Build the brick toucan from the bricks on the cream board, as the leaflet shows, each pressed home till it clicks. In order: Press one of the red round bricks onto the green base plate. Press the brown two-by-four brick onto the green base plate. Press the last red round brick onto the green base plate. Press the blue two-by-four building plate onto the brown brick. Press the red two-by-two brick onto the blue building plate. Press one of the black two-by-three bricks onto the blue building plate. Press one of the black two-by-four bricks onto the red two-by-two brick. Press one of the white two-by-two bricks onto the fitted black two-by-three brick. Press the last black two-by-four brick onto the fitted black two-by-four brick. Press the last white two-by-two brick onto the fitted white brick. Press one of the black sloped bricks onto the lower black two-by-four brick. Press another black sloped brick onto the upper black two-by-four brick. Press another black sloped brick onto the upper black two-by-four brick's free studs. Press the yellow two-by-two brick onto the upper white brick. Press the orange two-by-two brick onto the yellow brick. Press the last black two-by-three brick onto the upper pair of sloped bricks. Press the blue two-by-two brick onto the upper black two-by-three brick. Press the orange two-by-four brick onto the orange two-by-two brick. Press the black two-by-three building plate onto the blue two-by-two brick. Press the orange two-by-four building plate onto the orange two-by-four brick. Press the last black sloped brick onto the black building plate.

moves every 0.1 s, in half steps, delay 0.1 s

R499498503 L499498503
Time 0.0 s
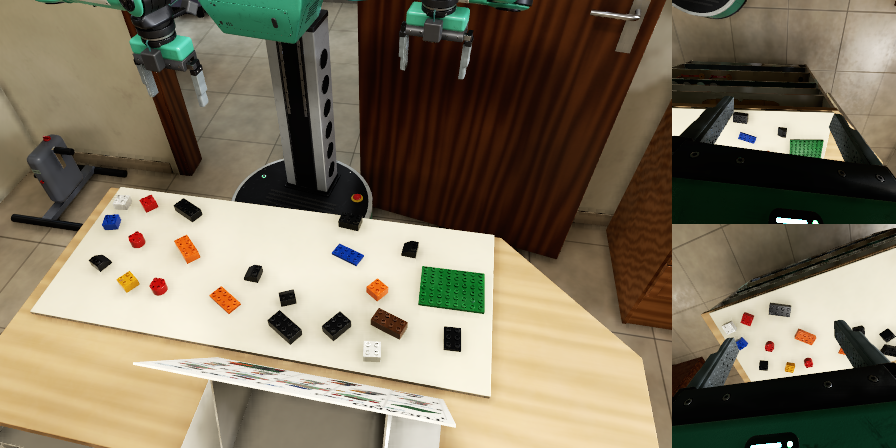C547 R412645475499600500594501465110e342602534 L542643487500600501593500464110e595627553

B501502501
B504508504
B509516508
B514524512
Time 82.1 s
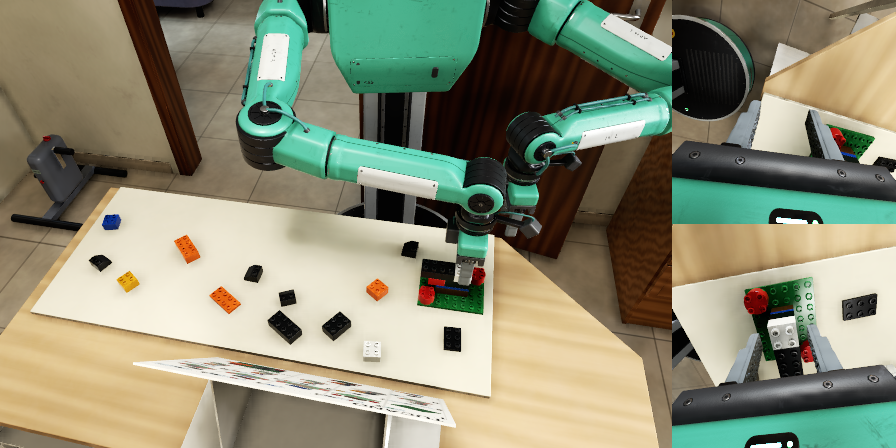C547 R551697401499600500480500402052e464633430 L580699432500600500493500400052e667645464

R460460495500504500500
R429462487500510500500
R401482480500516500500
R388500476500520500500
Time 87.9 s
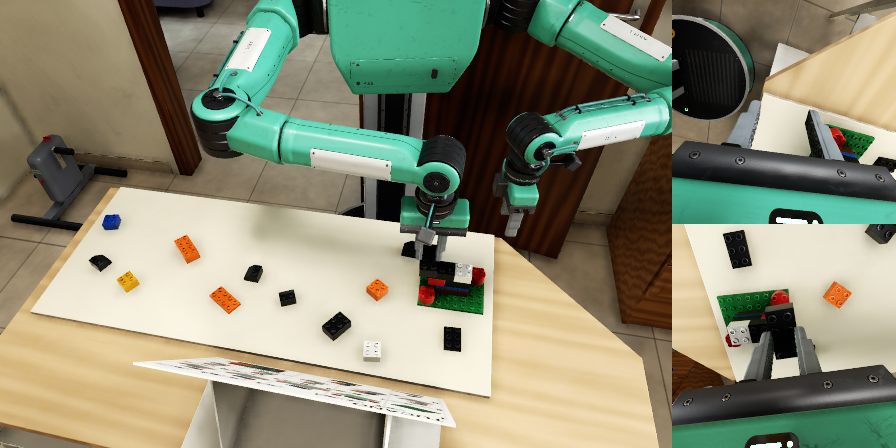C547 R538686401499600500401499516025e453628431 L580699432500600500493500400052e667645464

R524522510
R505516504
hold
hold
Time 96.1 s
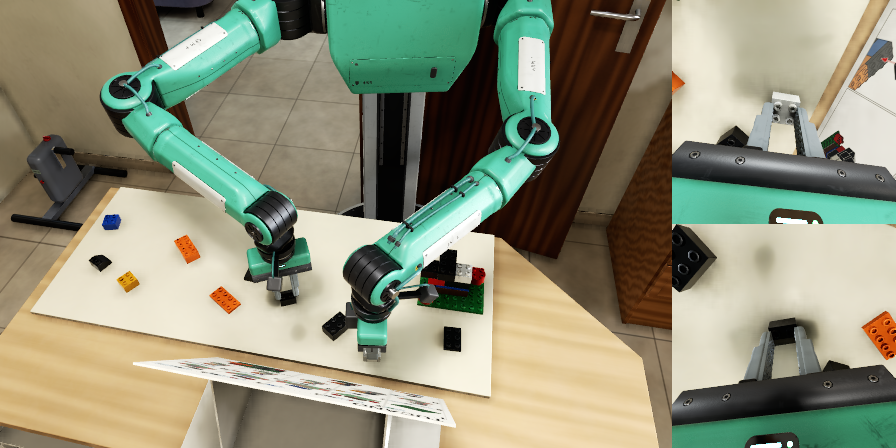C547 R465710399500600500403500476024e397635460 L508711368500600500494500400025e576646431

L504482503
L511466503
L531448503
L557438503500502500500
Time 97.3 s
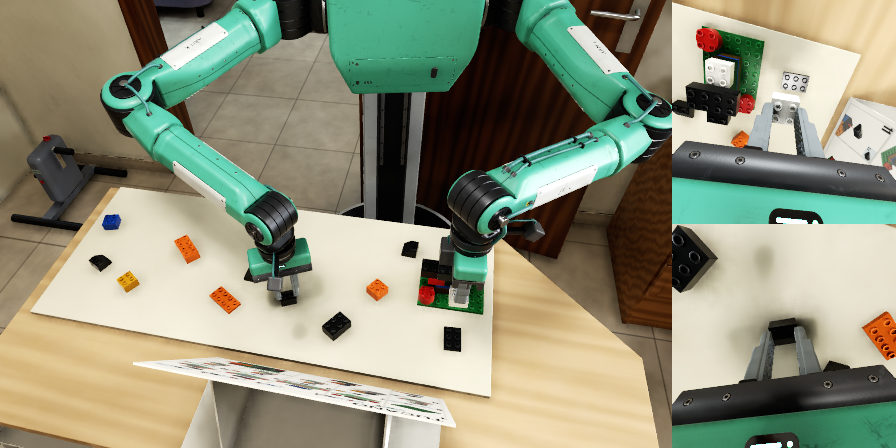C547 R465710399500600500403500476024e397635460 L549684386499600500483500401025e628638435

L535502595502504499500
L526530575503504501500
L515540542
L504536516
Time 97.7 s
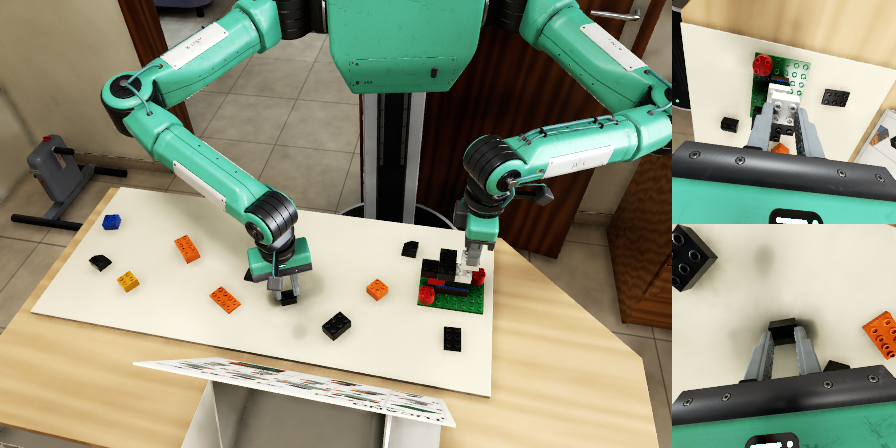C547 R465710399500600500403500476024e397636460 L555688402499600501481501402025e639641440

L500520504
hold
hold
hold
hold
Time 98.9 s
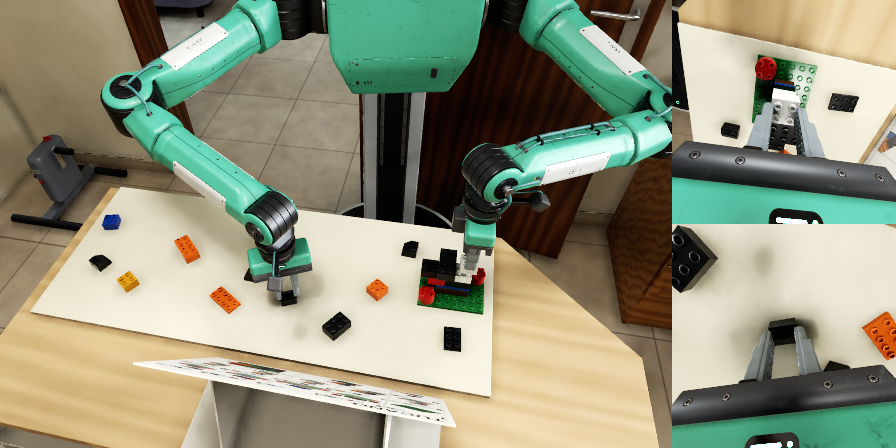C547 R465710399500600500403500476024e397636460 L554691402499600501481501402025e639643440

L490506503
L494504501
L499504503
L503504505
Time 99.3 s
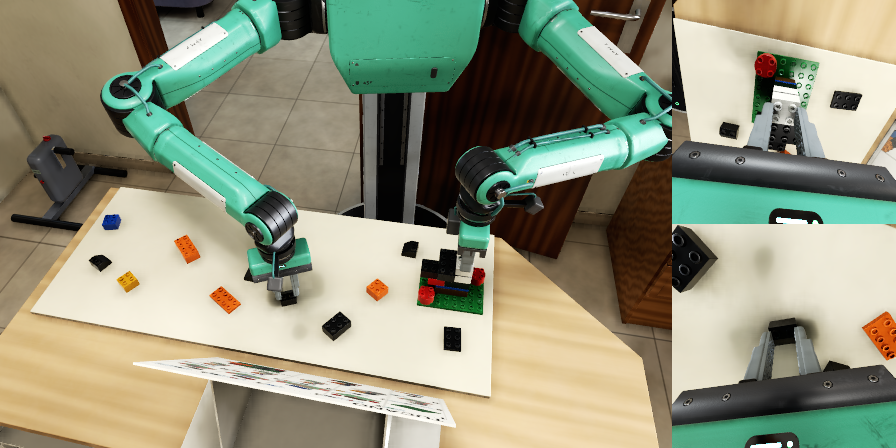C547 R465710399500600500403500476024e397636460 L553693402500600501480501402025e637644440

L503514505
L500524504
L502522503
hold
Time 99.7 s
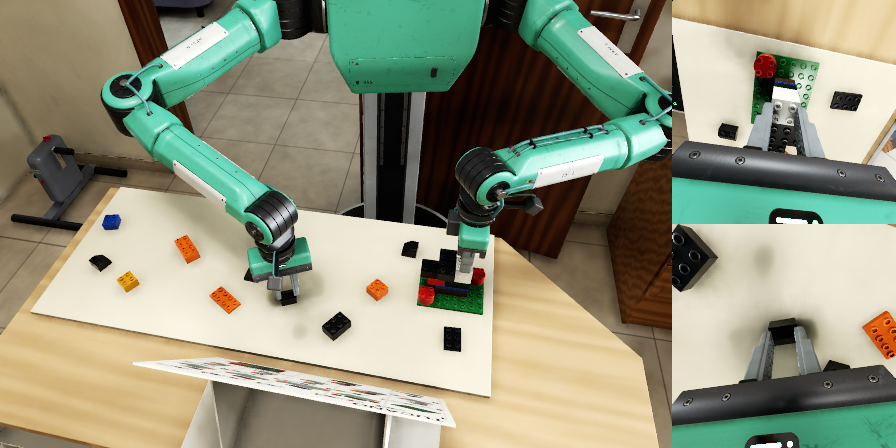C547 R465710399500600499403500476024e397636460 L553694402500600500480500402025e637644440

R500500500 L502512503
L502504503
L502502503
hold
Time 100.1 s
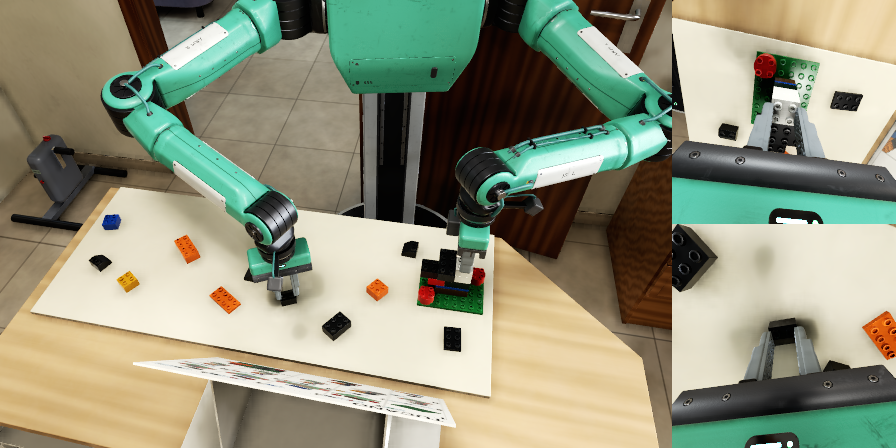C547 R465710399500600500403500475024e397636460 L553694402500600500480500402025e637644440

hold
R506484503 L502500503502500499527
R518470504500498500500
R544462505501486502500 L503488505
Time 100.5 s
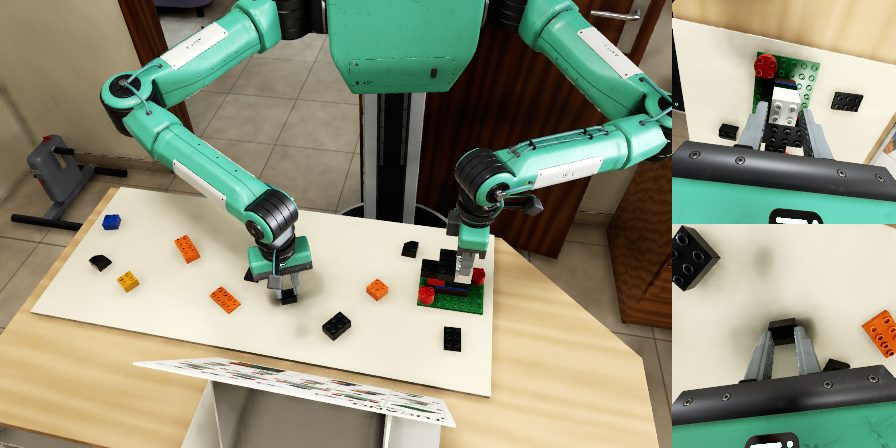C547 R466708399500600500403500475024e397635460 L553694402500600501480501402047e637644440

R571460508501472502500 L508476509
R593462510500460500500 L524472523
R604464510500450500500 L544476542
R608466512500442500500e569486447 L563488559498500501500
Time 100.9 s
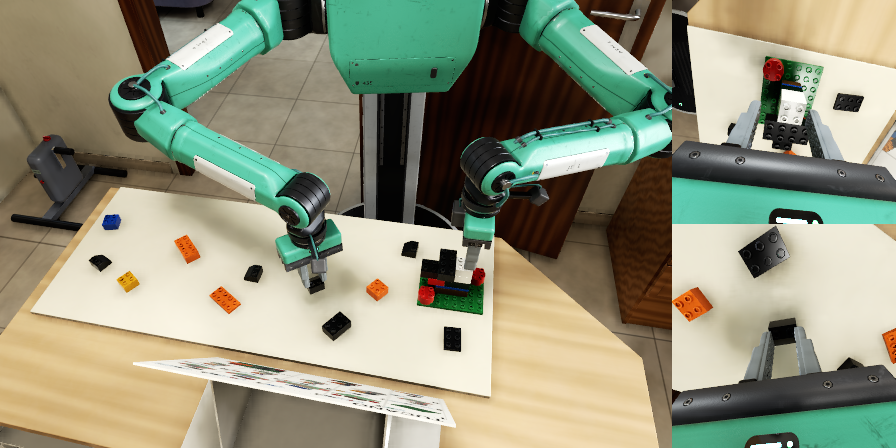C547 R485699401500600500415500448024e408632450 L558689407501600501480501402052e643642443

R607468511500440500500e576486448 L574502571
R607470511500440500500e576486452 L579512575
R607472511500440500500 L575518572
R607474511500442500500 L566518564
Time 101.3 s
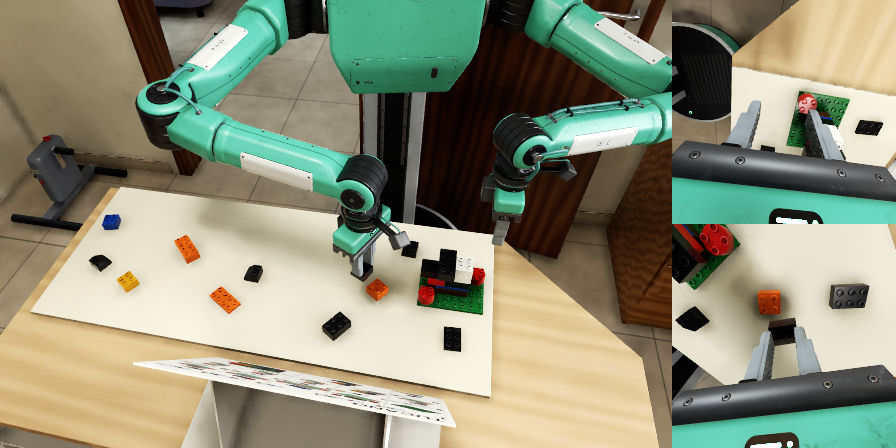C547 R509693403499600500447500415024e425629439 L574691423500600500480500402052e660643456

R604474510499448498500 L555516552e553494553
R597478509499456498500 L538512538
R586486509499468498500 L523506524
R559498506499482498500 L509502511
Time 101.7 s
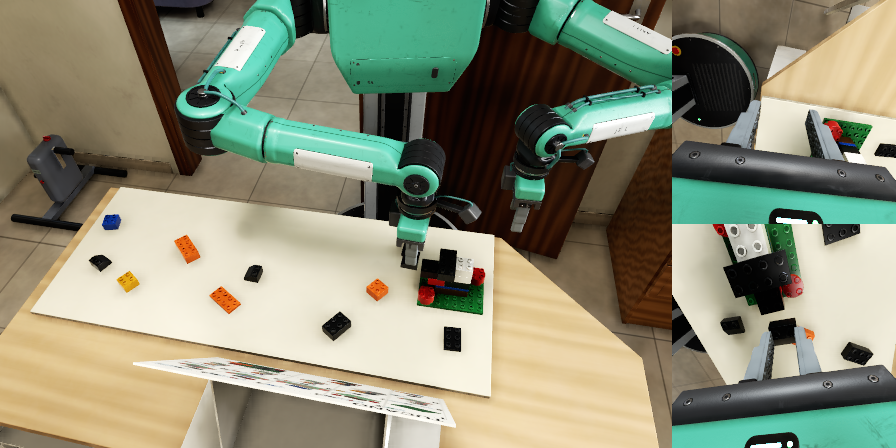C547 R531689404499600500478500402024e443627433 L584694431500600500480500402052e669642466

R531508503
R511508503500500500500
hold
hold
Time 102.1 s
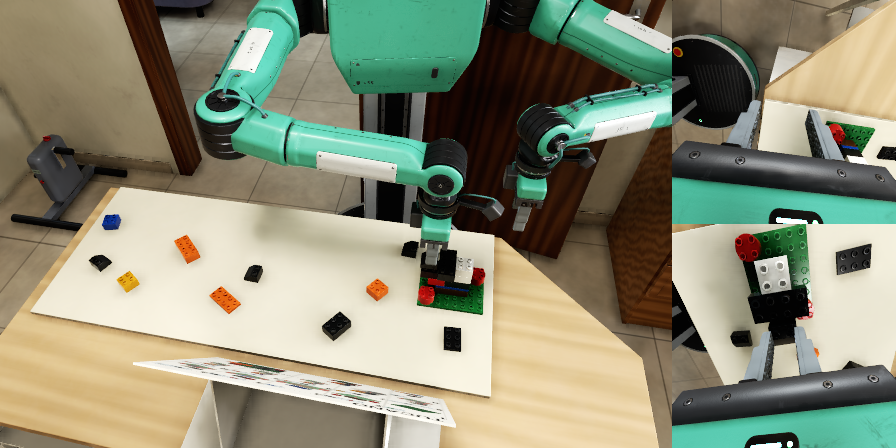C547 R536690405499600500481500402024e448628432 L584694431500600500480500402052e670642466

hold
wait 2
R494498501 L497498502
R492498502
hold
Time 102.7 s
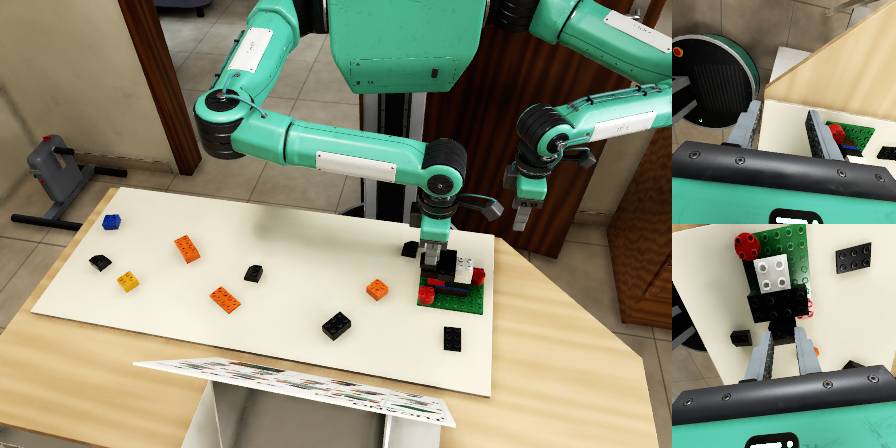C547 R535690405499600500481500402024e447628432 L584694431500600500480500402052e669642466

L497498504
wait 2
R501502502
R505506502
R505508502
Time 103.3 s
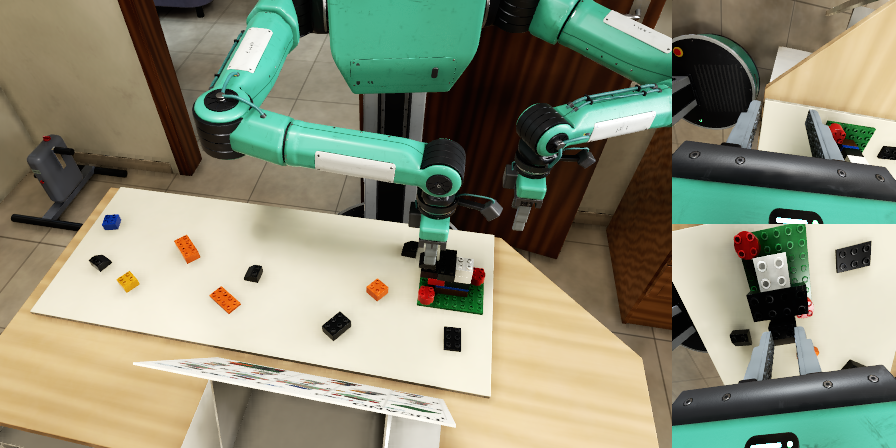C547 R535691405499600500481500402024e448628432 L584694432500600500480500402052e669642466

R504506500
R501504502
R497504504
R497514504499500498500
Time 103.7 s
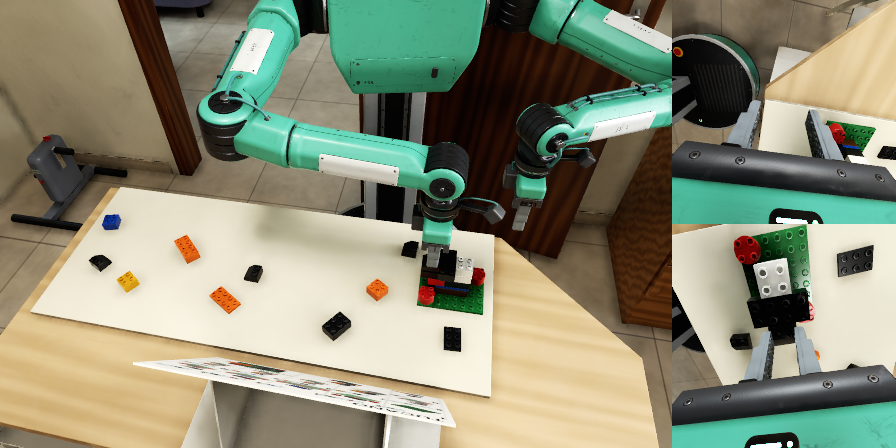C547 R536692404499600500481500402024e448629432 L584694432500600500480500402052e669642466

R497528504
R499530503
hold
R499516503
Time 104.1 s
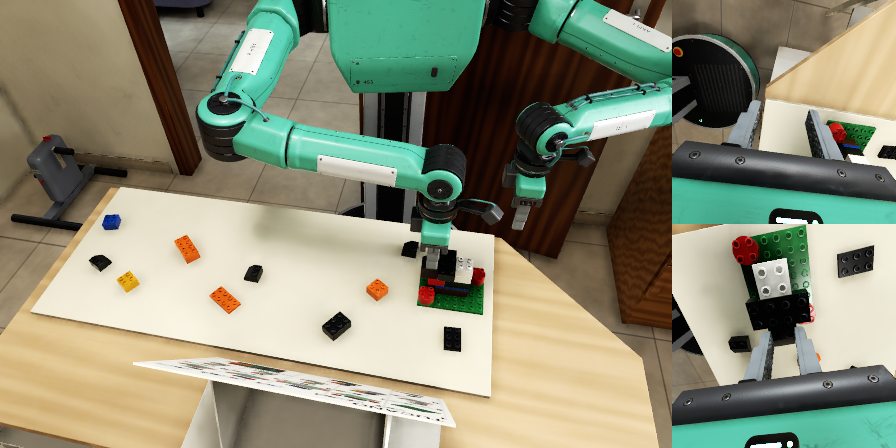C547 R536693404500600499481499402024e448630432 L583694432500600500480500402052e669642466

R499504503
R499500503
hold
hold
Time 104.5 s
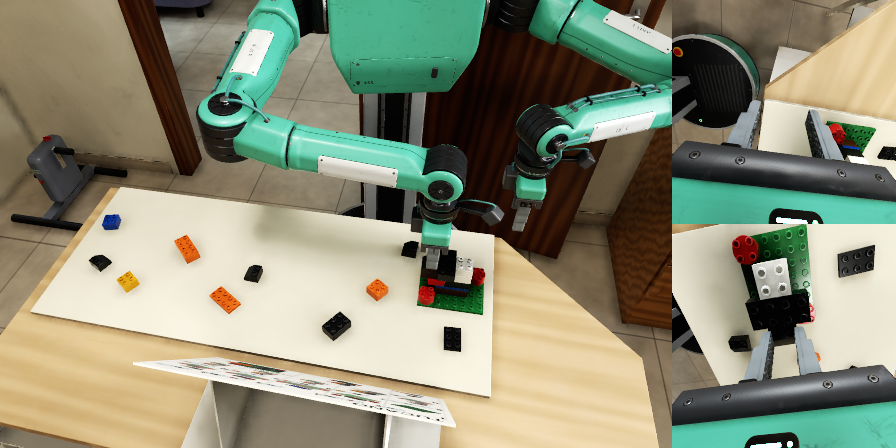C547 R536693404500600500481500402024e448630432 L584694431500600501480501402052e669642466

hold
R499498503500500500528
hold
hold
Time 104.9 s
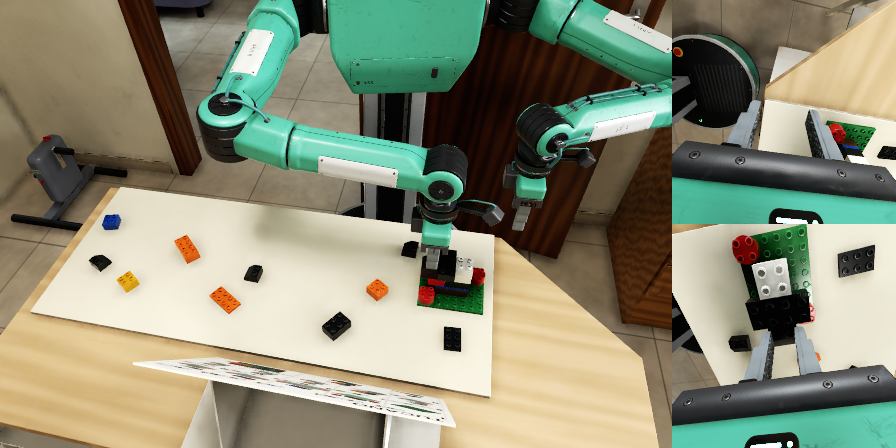C547 R536693404499600500481500402043e448630432 L584694432500600500480500402052e669642466

hold
hold
R490490503
R481478504
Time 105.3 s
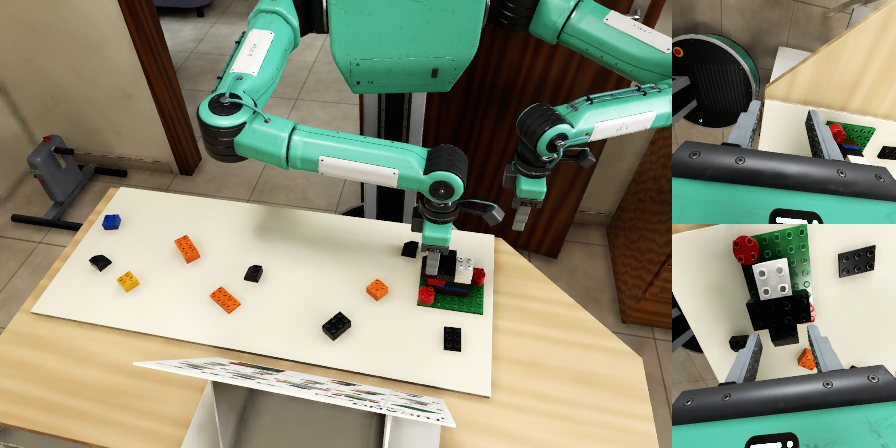C547 R536693404499600500481500402052e448629432 L584694432500600500480500402052e669642466

R457476506500506500500
R428484511500516500500
R402494514500524500500
R389502515500528500500
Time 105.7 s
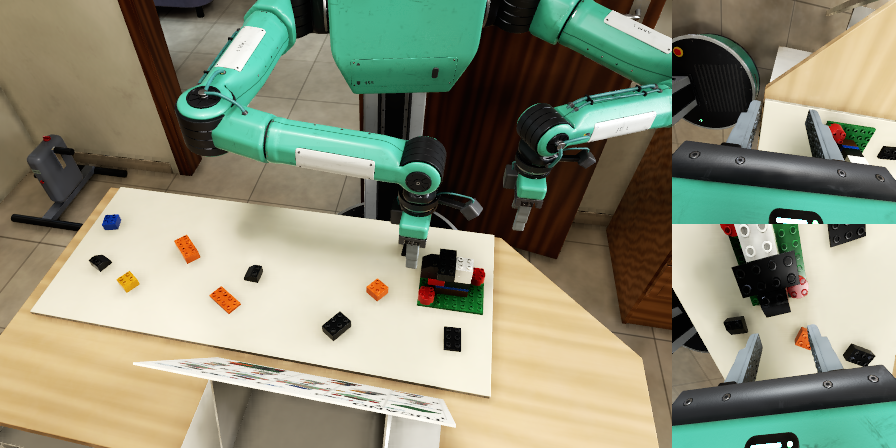C547 R522689406500600500470500405052e434628436 L584694432500600500480500402052e669642466

R385508517502532499500
R385510517502534499500
R384510515500536500500e408500557
R384510515501536502500e413496558
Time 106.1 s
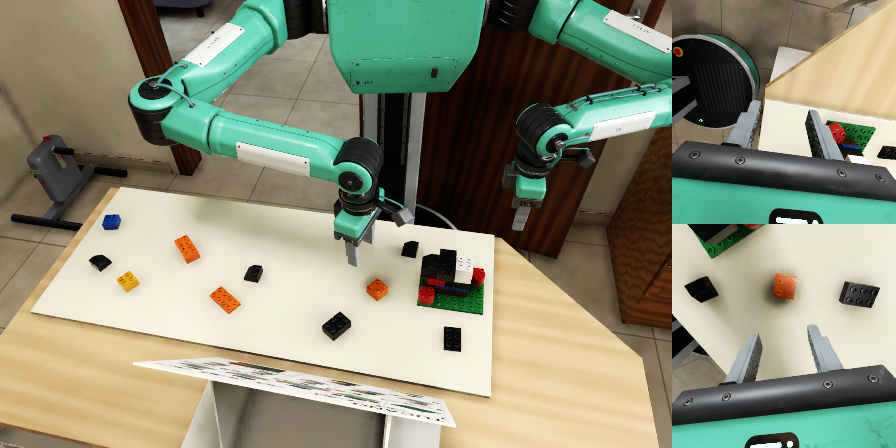C547 R496691409500600500447500415052e412628447 L584694432500600500480500402052e669641466

R387512516501538502500e420496561
R389512515500540500500
R388508513500542500500
R388512517501542502500
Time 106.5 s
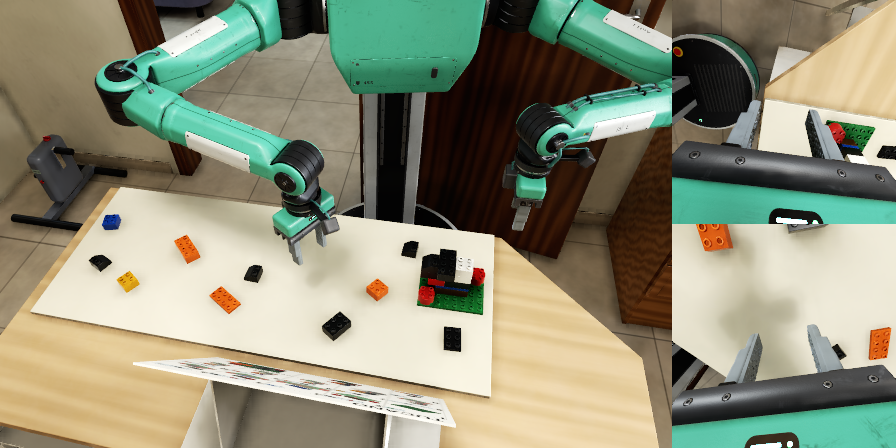C547 R471694412500600500424500436052e394628462 L584694432500600500480500402052e669642466

R390510516501542502500
R389512515500542500500
R389512515500542500500
R389510515500542500500e460494571
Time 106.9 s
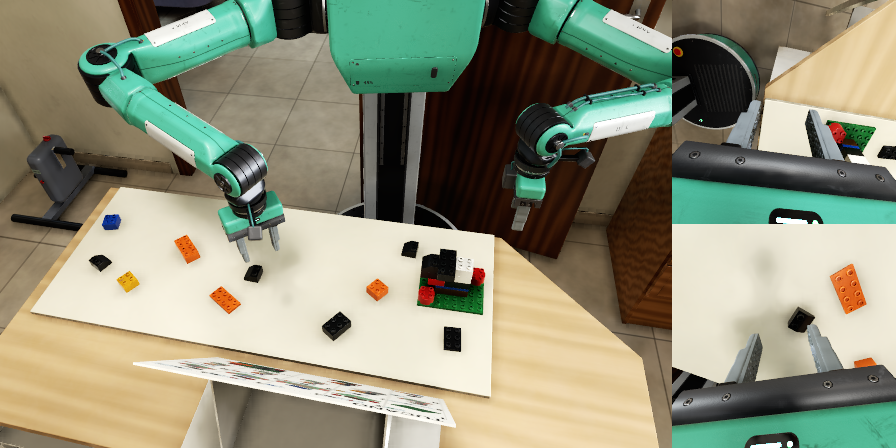C547 R446697415500600500407501464052e381629480 L583694432500600500480500402052e669642466

R389510515501542502500e465492568
R389510515499542503500e470492565
R392510515498542501500
R391510514500542500500
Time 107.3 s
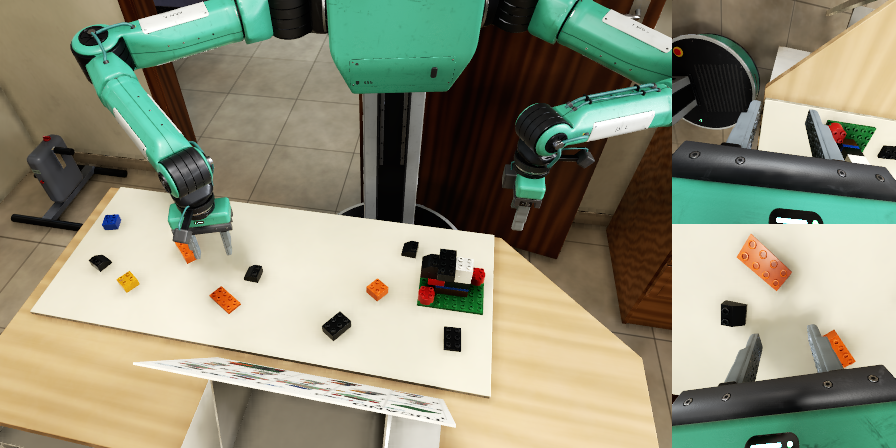C547 R422700418500600500400500496052e373627496 L583694432500600501480501402052e669642466

R389510515500540500500
R389510515500540500500
R389510515501538502500
R390510516501536502500
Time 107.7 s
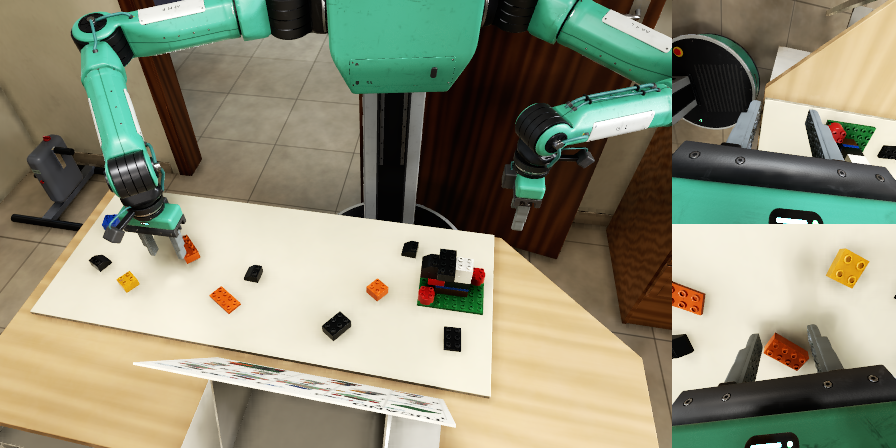C547 R397702421500600500403500526052e370627508 L583694432500600500480500402052e669642466

R388512517498536501500
R387510516498534501500
R395508513500530500500
R407508514501524502500
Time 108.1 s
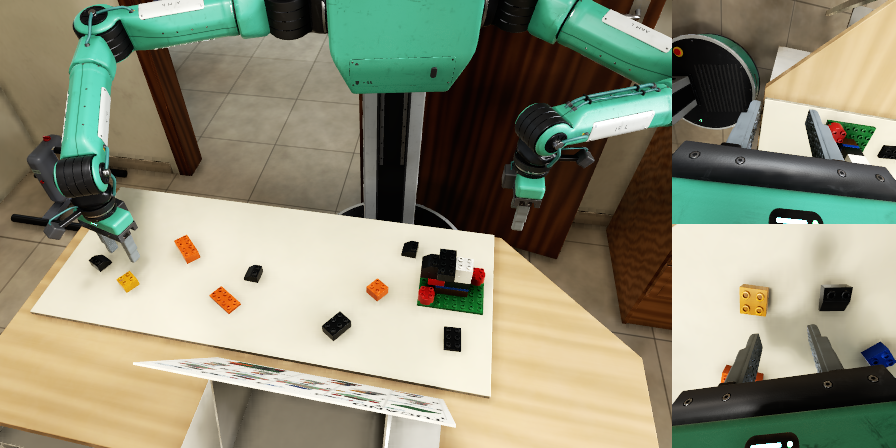C547 R372705424501600500413501550052e369626514 L583694432500600500480500402052e669642466

R428506511499518503500
R452504509498512501500
R475500505500506500500
hold
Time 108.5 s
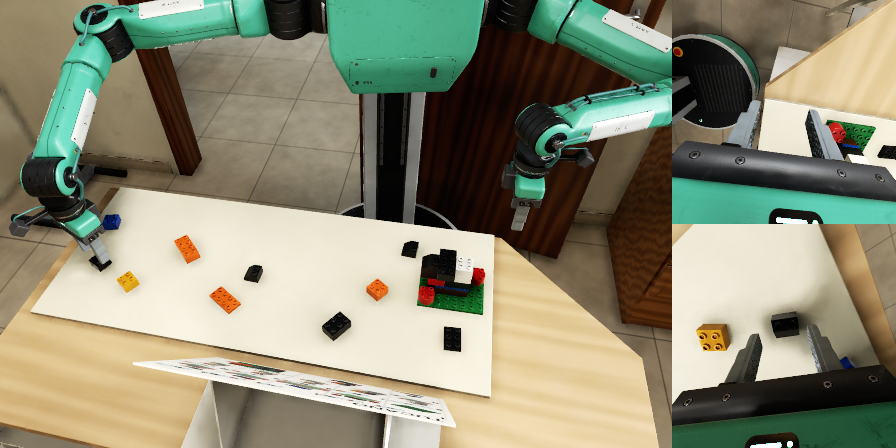C547 R360707426501600500419500558052e369627515 L583694432500600500480500402052e669642466

hold
hold
R501496502
R501498502
R501506502
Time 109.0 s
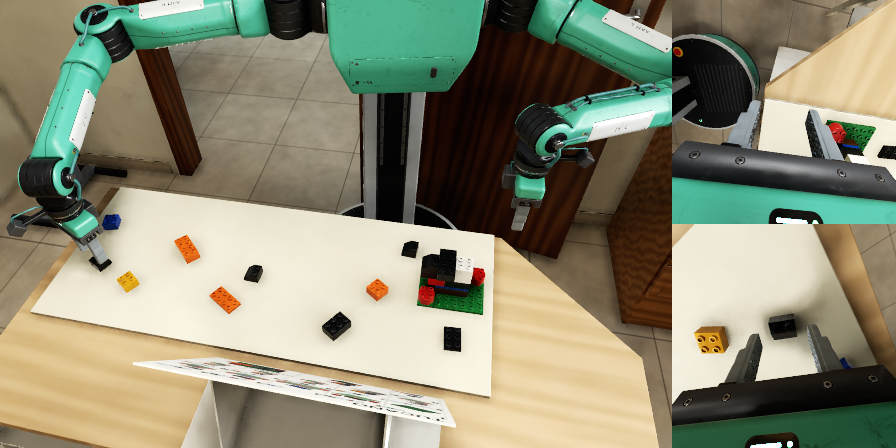C547 R360707426500600500419500558052e369627515 L583694432500600500480501402052e669642466

R501512502
R500512500500502500500e500494488
R501510502e502496492
hold
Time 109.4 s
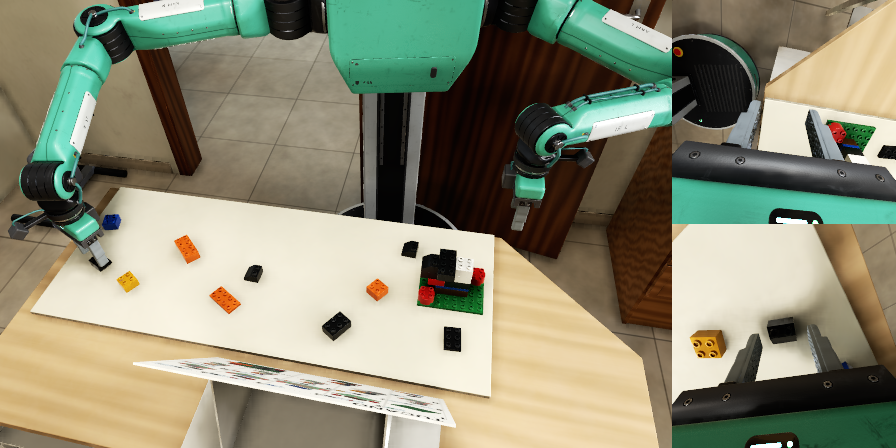C547 R359709426500600500419500559052e369626514 L583694432500600500480500402052e669642466

R502500503
hold
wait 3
R505498502
R505496502
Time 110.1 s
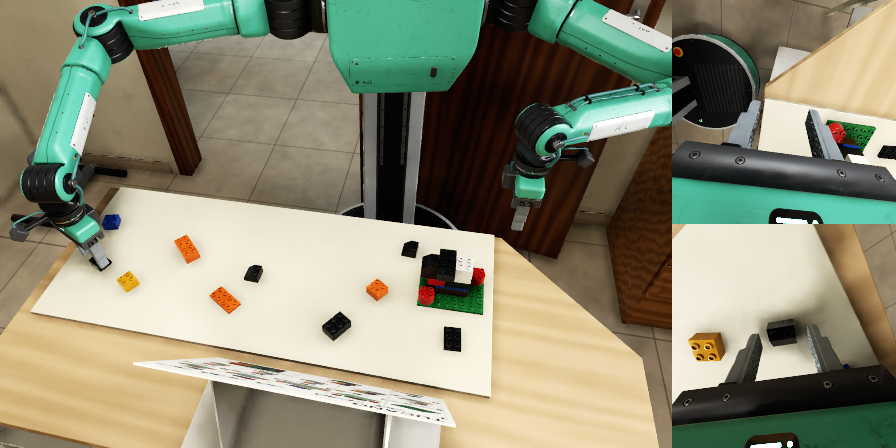C547 R360710426500600500419500559052e369626514 L583694432500600500480501402052e669642466

hold
hold
hold
R503498501498500501460
R503498501498500501460
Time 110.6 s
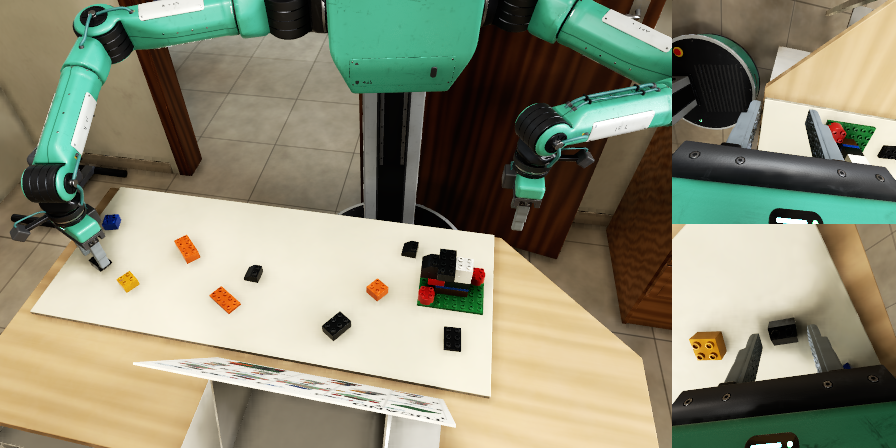C547 R360710426500600500419500559052e369626514 L583694432500600500480501402052e669642466

R502496503500500500460
R502496503500500500475
hold
hold
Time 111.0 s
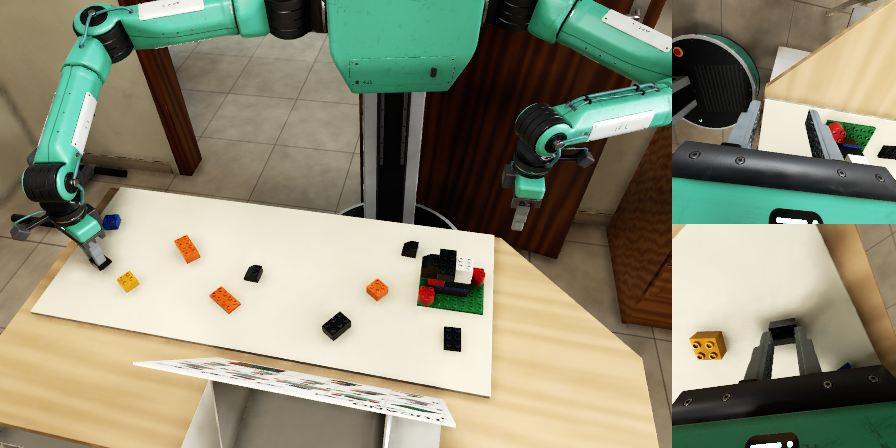C547 R360710426500600500419500559024e369626514 L583694432500600500480501402052e669642466

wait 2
R507482501
R516464500
R545452498501498502500
R577452493500496500500
